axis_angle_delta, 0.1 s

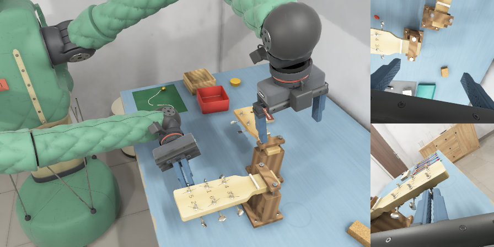R 799 362 106, 98 -15 -14, -19 -93 -32, 6. L 884 557 273, 3 20 -98, 15 97 20, 110. Camera 1218 174 675, -70 32 -64, 43 90 -3

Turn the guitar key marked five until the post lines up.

right position: 0.0 0.0 -0.1; rotation: 0.98 -0.14 -0.16 15.6; gripper: 2.3
left position: 0.0 0.0 0.0
